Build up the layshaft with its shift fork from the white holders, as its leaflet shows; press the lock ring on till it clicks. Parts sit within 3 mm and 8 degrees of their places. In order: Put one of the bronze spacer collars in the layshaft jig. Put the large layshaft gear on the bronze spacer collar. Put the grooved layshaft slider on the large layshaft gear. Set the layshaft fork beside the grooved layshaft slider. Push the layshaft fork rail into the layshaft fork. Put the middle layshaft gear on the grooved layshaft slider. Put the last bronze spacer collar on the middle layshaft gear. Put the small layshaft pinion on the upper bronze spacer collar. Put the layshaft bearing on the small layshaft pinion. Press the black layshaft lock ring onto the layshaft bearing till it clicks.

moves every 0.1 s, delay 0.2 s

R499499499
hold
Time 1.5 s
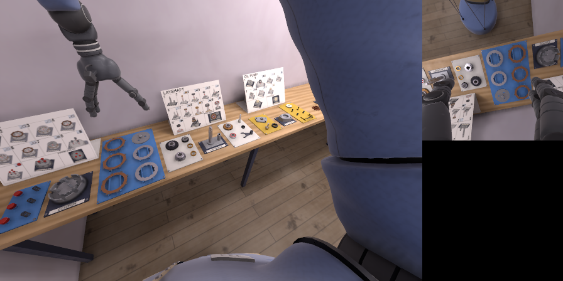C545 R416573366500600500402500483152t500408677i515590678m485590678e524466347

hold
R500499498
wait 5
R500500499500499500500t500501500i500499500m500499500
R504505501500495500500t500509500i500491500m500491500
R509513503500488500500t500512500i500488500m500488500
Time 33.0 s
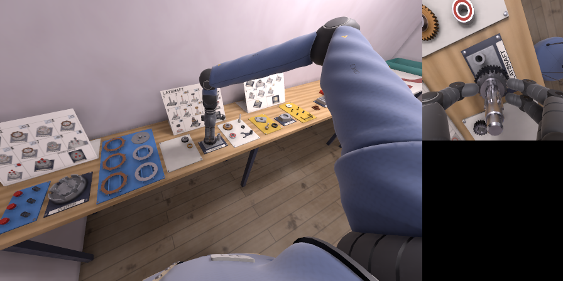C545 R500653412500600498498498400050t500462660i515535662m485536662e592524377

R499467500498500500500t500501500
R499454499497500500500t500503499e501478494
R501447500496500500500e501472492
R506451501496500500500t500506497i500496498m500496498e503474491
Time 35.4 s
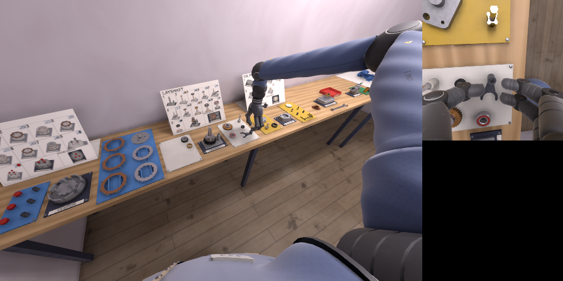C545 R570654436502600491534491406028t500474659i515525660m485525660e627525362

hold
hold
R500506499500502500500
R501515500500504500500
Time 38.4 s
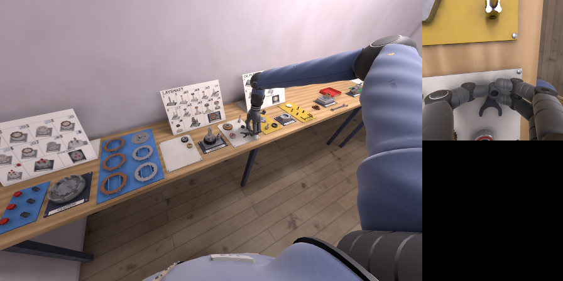C545 R571666436503600491531490405010t500482658i515513659m485517660e626532364

R474465492500498500500t500508496i500495498m500492496e490482502
R458469489500496500500i500494498m500491496e481485507
R447479486500495500500t500509495m500490495e474491512
R441486484500495500500e470494514
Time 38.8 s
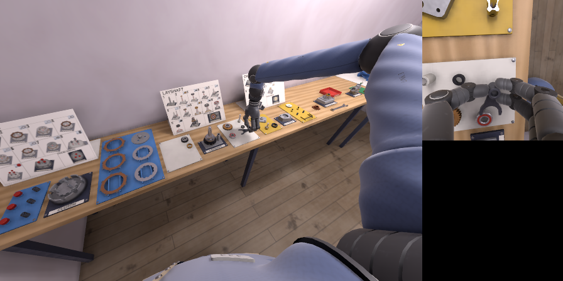C545 R564656434503600491533491406010t500482658i515513659m485516661e625526364

R443486484499495500500i500494497
R443486483499494500500
R445486483500495500500
R450489485500495500500e470497511
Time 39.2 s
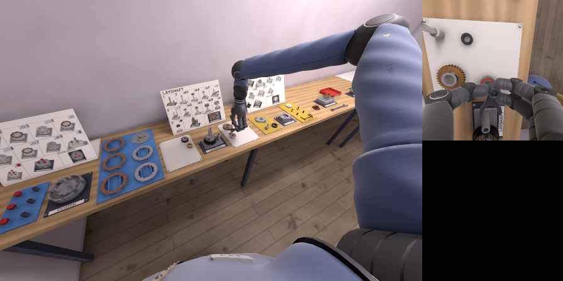C545 R538649427504600492541491409010t500482658i515513659m485516661e611521369

R459494488500496501500e474498509
R474501492
R489507496
R497506499
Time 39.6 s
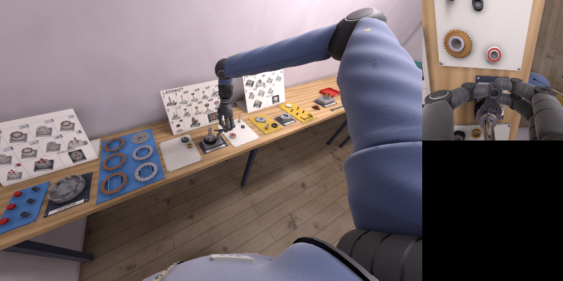C545 R521647423505600492546491412010t500482658i515513659m485516661e601519373

hold
hold
hold
hold
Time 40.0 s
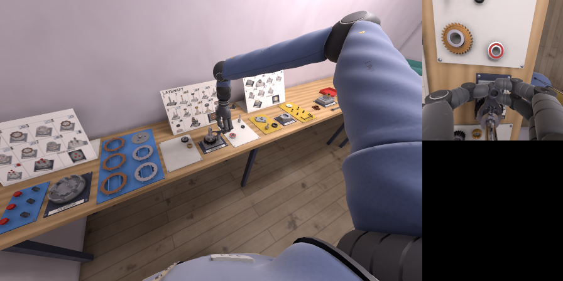C545 R520649423504600492546491412010t500482658i515513659m485516661e600521373

R498500498500500498500
R497503497501500497500
R496504497501499497500
R497503497501500497500
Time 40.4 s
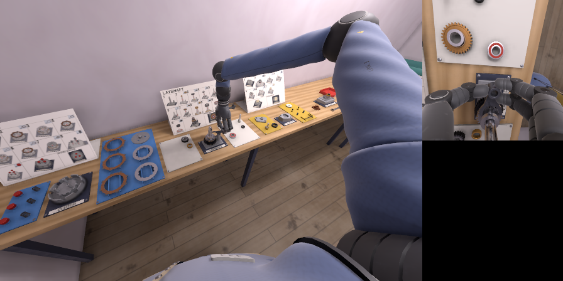C545 R520649422505600492546490412010t500482658i515513659m485516661e599521374

R497500497501500498500
R496499497m500489494
R494498496
R492499496500500501500
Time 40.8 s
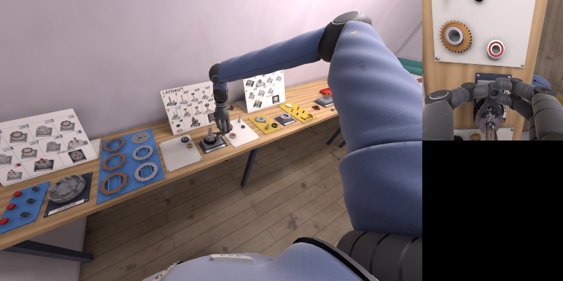C545 R519651422509599493546490412010t500482658i515513660m485516660e596521375

R491499495499500502500
R491499495499500502500
R492499495499500502500
R493499496499500502500t500507497i500496499m500492496
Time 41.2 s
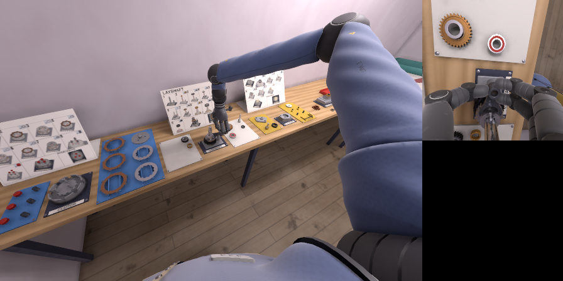C545 R516651420507599492546490412010t500482658i515513659m485516660e595521375

Rt500502499i500498500m500497499
R499499499500500501500t500499500i500501500m500501500
Rt500498500i500502500m500502500
Rt500497500i500504500m500504500
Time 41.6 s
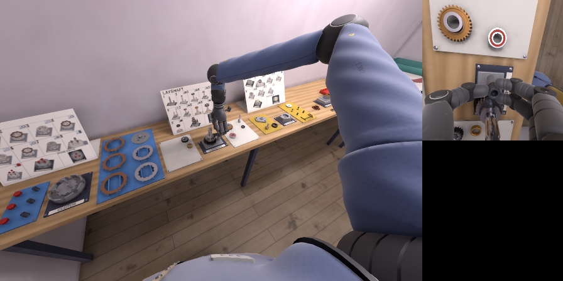C545 R514651419505600491546490412010t500482659i515513660m485516661e596522375

Rt500496500i500505500m500504500
Rt500493499i500509499m500506499
Rt500496500i500507500m500504499
hold
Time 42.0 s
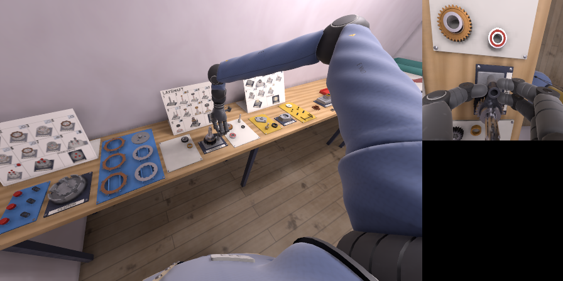C545 R514651419504600491546490412021t500477659i515519660m485521661e596523375

hold
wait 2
R499490498
R500479500501500500500t500503500i500497500m500497500
R504466506502500501500t500504499i500499500m500499500
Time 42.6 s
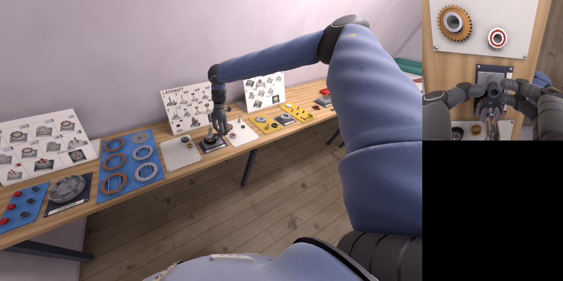C545 R514651419504600491546490412026t500475659i515523660m485524660e596523375

R511460514502501501500t500503500i500498500m500497500e510479491
R524473528t500502500m500499500
R534492542t500499500i500500501m500500501
R540505550t500501499i500498499m500499499
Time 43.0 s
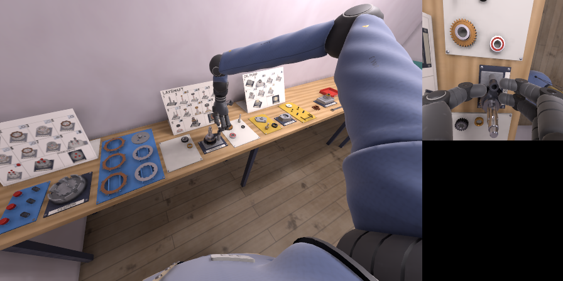C545 R517638424503600494546493411021t500478658i515522660m485522660e600515372

R540507551500501500500t500499500i500499500m500499500
R540506549t500500501
R540505548e487510507
R537503546502501499500
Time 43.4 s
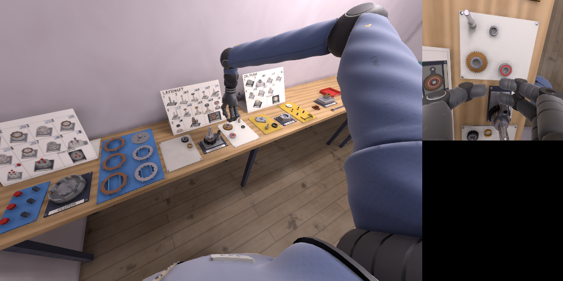C545 R534640444502600492545492411020t500478658i515520660m485521660e600519373

R534504543
R527504534t500500499
R519503523
R509500512
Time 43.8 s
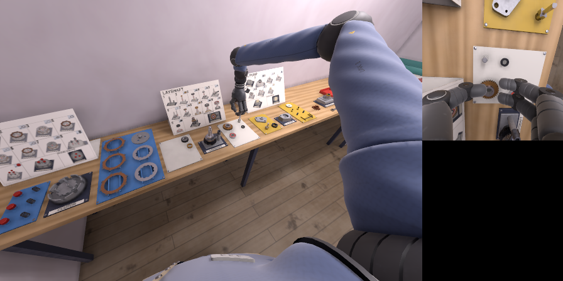C545 R548641462502600493544492411020t500478659i515521660m485521660e595521375

hold
R500498499
hold
hold
